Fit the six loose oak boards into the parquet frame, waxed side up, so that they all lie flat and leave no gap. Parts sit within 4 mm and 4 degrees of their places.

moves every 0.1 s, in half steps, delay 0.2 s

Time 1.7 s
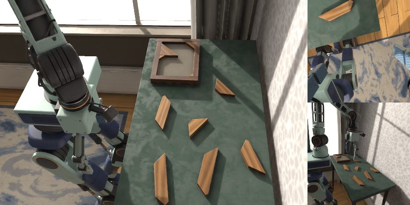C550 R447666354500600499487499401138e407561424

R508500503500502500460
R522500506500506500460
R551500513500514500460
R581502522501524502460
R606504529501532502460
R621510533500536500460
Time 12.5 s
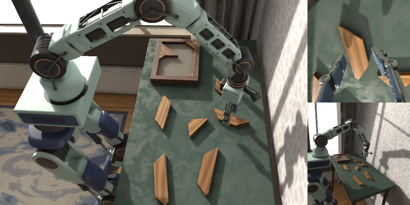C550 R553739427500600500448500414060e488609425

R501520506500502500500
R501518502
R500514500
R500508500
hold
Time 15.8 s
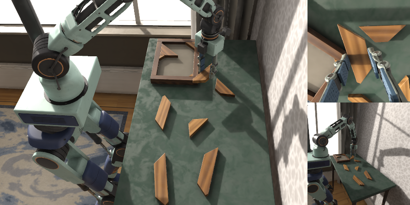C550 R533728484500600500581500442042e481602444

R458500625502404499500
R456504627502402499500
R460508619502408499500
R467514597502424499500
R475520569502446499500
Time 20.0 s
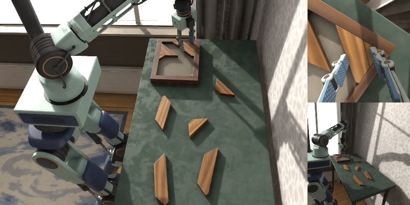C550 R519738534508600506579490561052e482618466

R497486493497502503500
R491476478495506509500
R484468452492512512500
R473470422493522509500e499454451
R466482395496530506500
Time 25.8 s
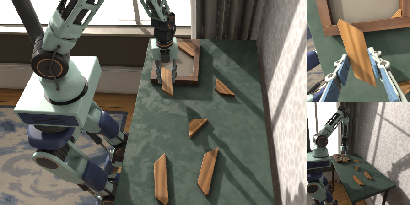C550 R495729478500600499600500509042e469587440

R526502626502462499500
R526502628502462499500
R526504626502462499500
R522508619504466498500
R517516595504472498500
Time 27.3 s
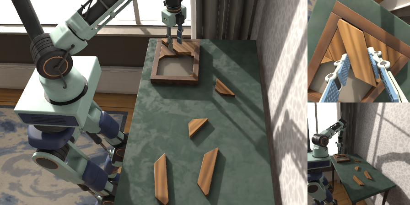C550 R505734533500600500579500561042e479613466

R500506500
R500504500
R500506500
R500508500
R498508501
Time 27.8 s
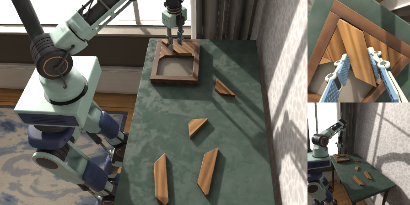C550 R506736533500600500579500561042e480614466

R498508501
R498506501
hold
hold
hold
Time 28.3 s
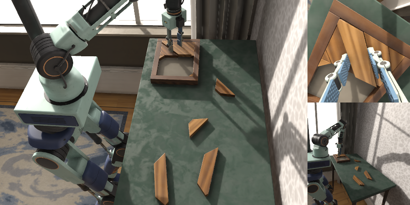C550 R505738533501600500579500561042e480615467

hold
R498502501
hold
hold
R498502501501500502515
R498502501501500502510
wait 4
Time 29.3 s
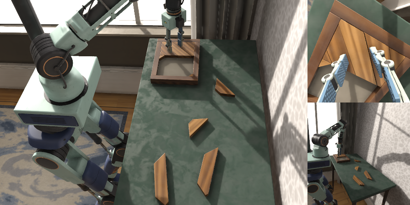C550 R505738533500600500579500561052e480615467

R502496499498500501508
R505490496
R514476483500500500500e507486475
R527466460
R546470435500504500500
R562482415500506500500
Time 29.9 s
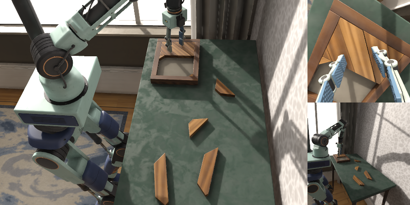C550 R507734530500600500579500561060e481612462

R569492403500506500500
R569498401501504502500
R572500398500504500500
R573502397500506500500
R571500400500506500500
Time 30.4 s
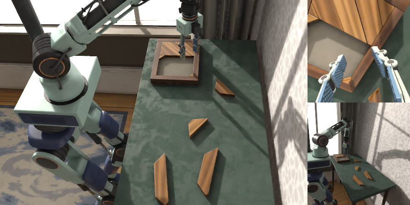C550 R524731506500600500582500557060e486609444

R572502400498506501500
R569508403498506501500
R567516406
R552530423499504498500
R537540445
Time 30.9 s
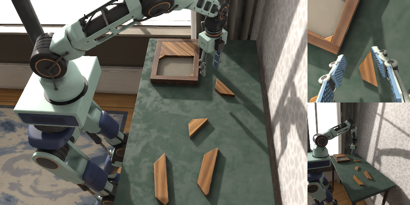C550 R544732479499600500585501553060e490614429

R522536471
R511522489
hold
hold
R500500500
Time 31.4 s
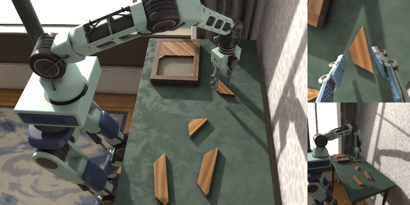C550 R551739469500600500586500552060e493620426

hold
hold
R501508502
R501516502
R500520500
R500518500
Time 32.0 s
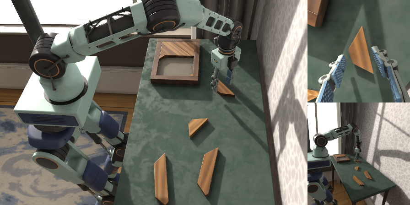C550 R551741469500600500586500552060e493620426

R500512500
R500506500
R500502500
R500500500500500500476
hold
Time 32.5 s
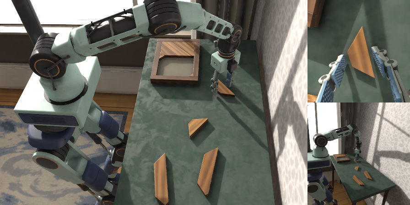C550 R551744469500600500586500552060e494622427

hold
hold
hold
hold
hold
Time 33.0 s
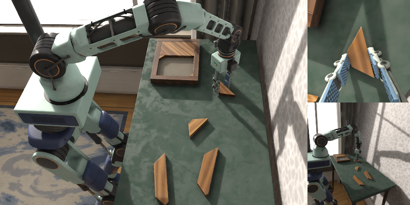C550 R551744469500600499586500552042e494622427

R500500500500500500490
hold
hold
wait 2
R500492500
R499478503500502500500
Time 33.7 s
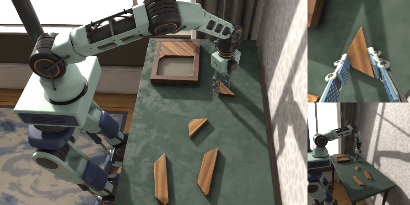C550 R551744469500600499586500552042e494622427

R492454508500506500500
R480436515500514500500
R456440534500530500500e473442509
R431454553501548502500
R415478567499560503500
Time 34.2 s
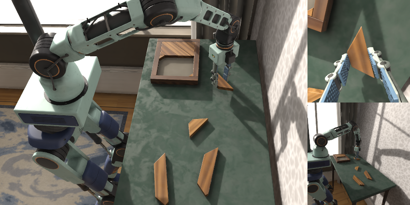C550 R546732473501600500591499540042e489612427

R408492574499566503500
R402500577498570501500
R402500577498570501500
R400500577500572500500
R404500576500570500500
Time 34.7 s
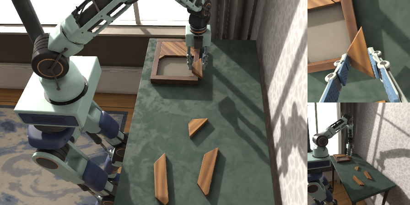C550 R524729490500600500599500486042e482601440

R404502576501570502500
R409508572499566503500
R425516558498556501500
R445522543500540500500
R469520524500522500500
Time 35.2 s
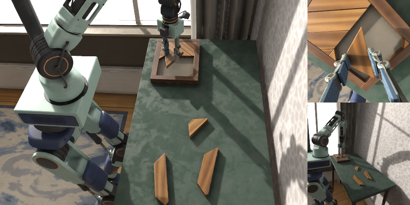C550 R497731512500600499569499428042e466594464

R491512508500508500500
hold
hold
R500500500
hold
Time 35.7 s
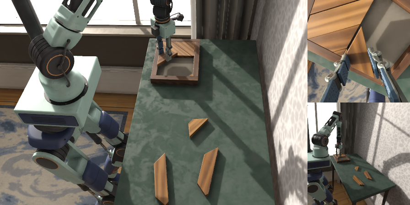C550 R493734515500600500561500421042e465595468

hold
R503502501500502500500
R503504503
R503506503
R500506500
R500506500
R500508500
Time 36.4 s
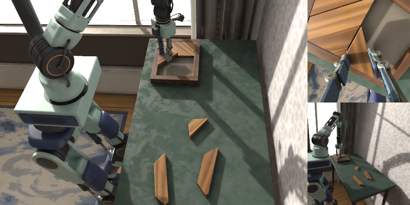C550 R493735515500600500561500420042e465596469

R499508503
R499510503
R499508503
R498506501
hold
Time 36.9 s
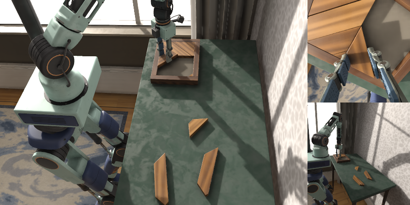C550 R493737516500600499561500420042e466598470

hold
R500502500500500500514
R500502500500500500510
hold
hold
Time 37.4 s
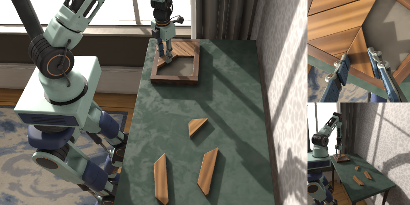C550 R493738516500600500561500420045e466598470

R500502500504500505500
R501504497513500510500
R502504499514500512500
R497502503
R494502507503500501500
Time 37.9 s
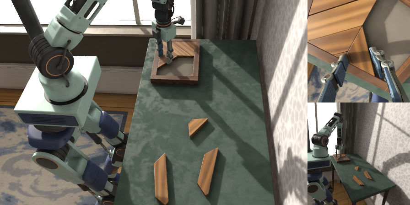C550 R493738515496600505560507421052e471599465

R496500506
hold
hold
R500498500
R501494497500500500508
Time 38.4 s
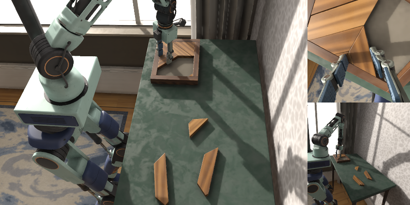C550 R492738516494600507560509421052e471599464

R501490497
R501486493497500497500
R503476472491496495500
R506468447490490491500
R507472410492484492500
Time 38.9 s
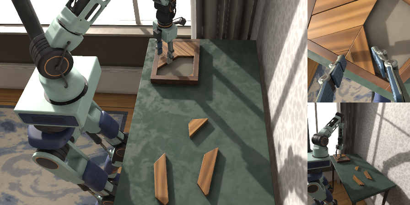C550 R493736515496600506561507421060e468596464

R506482382494478496500
R504492368497476499500
R504498361498474501500
R501500365500474500500
R500500363500474500500
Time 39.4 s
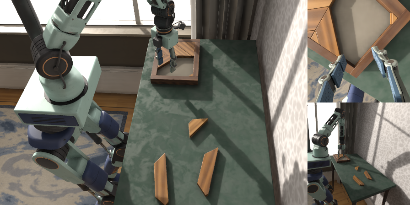C550 R494731486500600501574500433060e466585448

R498500364498476501500
R496500363498474501500
R493500366498474501500
R493500366500476500500
R491500362500476500500
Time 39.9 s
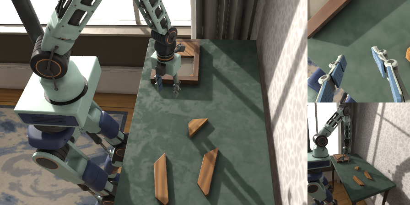C550 R494731452500600501587500451060e465581428

R489500361498474501500
R487500362498474501500
R486500365499474498500
R486500365499474498500
R482500362498474501500
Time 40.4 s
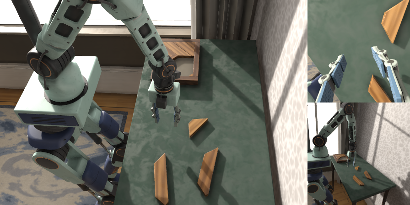C550 R491731415500600501596501473060e459580402

R480506367498476501500
R480514372497476499500
R482530397499482498500e470534430
R486540427498486501500e490538446
R493534459498492501500e505528470
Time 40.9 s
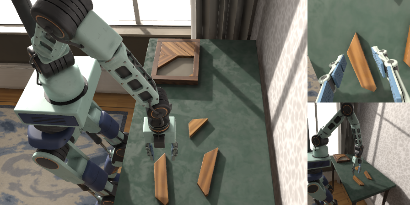C550 R486733376500600500600500498060e444586374

R498520486
R501510497
hold
hold
hold
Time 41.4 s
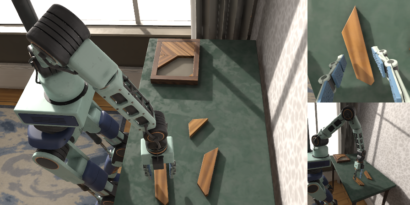C550 R484740368500600500600500503060e445591369

hold
hold
R500498500
hold
hold
hold
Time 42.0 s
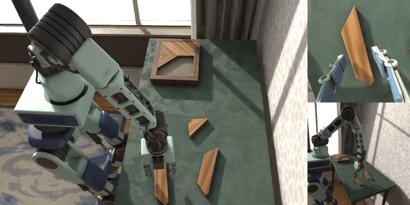C550 R484739368500600500600500503060e445591370

R497508499
R495518498
R495522498
R497518499
R500512500
R500506500
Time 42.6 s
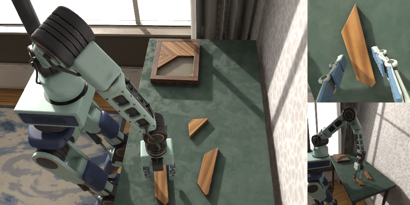C550 R483743368500600500600500503060e448593369

R500502500
hold
R500500500500500500476
hold
hold
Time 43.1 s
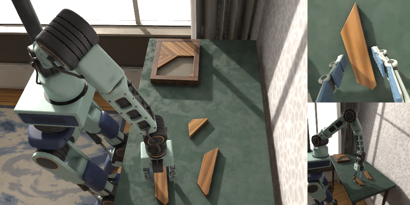C550 R484744368500600500600500503060e448594369

hold
hold
hold
hold
R500500500500500500490
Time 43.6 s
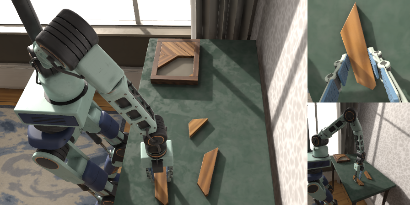C550 R484744368500600500600500503042e448594369

hold
hold
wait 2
R500492500
R501478502
R503454512
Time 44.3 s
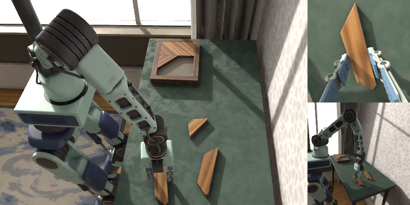C550 R484744368500600500600500503042e448593369

R505434526500504500500
R510436559500512500500
R517456591501518502500
R522478617501524502500
R523494630501526502500
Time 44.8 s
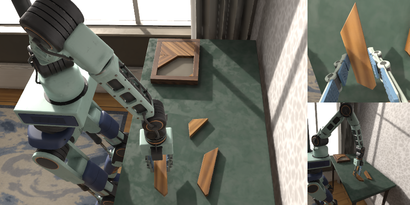C550 R485730377500600500600500497042e444582380

R522500634500528500500
R521500635500528500500
R517500632500526500500
R520500633502526499500
R520500633502526499500
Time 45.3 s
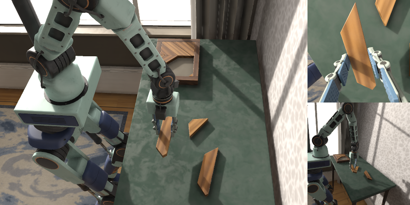C550 R491729413500600499596500472042e458579404

R518500634503528501500
R515500633502528499500
R516500634500528500500
R514500635500526500500
R513500633502526499500
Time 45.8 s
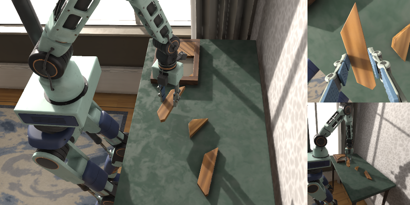C550 R496729446500600500587500451042e464580423

R512500634502528499500e512522573
R512500634502528499500e512528573
R511504632502526499500e507532577
R510508626502524499500e504536576
R507514603502520499500e506536565
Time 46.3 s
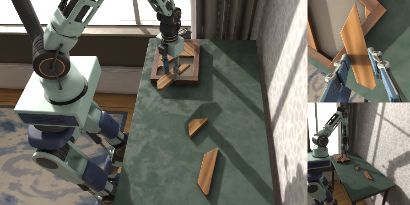C550 R499729486499600499570500428042e468588450

R504520575501514497500e506532550
R503518538501508497500
R502510514
R501504502
hold
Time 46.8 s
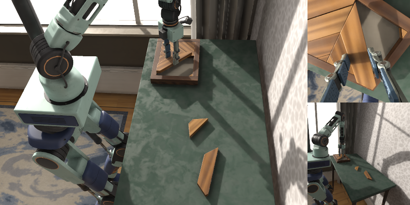C550 R501733507500600499559499419042e469595462

hold
hold
R499502498
R499506498500502500500
R500506500
R500506500
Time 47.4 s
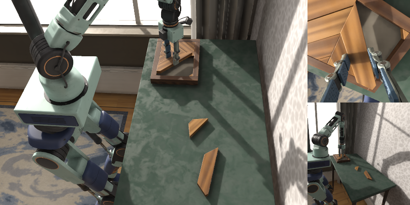C550 R501734507500600500559500419042e469595462

R502506499
R500506500
R498508501500498500500
R496512502500496500500
R496510502500496500500
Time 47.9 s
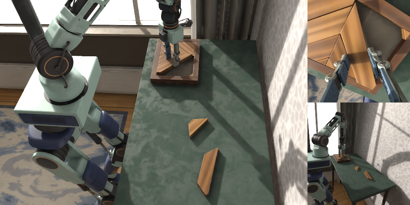C550 R501736507500600500558500419042e470597463

R497506499
hold
hold
hold
R500500500500500500514
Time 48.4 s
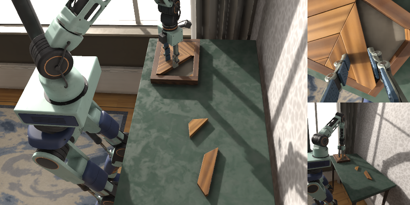C550 R500738507500600500560500420042e470598463

R500500500500500500510
hold
hold
R500500500501500502500
R502502499509500507500
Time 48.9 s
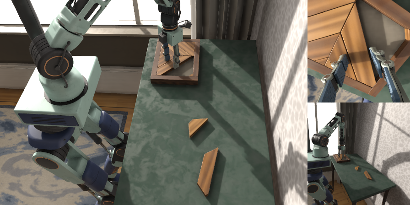C550 R500738507500600500560500420052e470598463

R502504499515500511500
R500504500512500508500
R496502506
R494500507
R497500503
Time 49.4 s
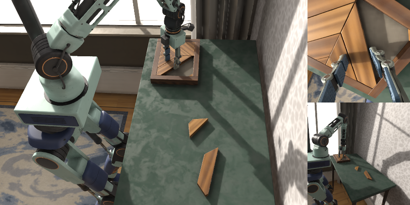C550 R500738507495600508560509421052e475599457

hold
hold
R502496499
R503494497500500500508
R502490495497500499500
R503488492495502498500
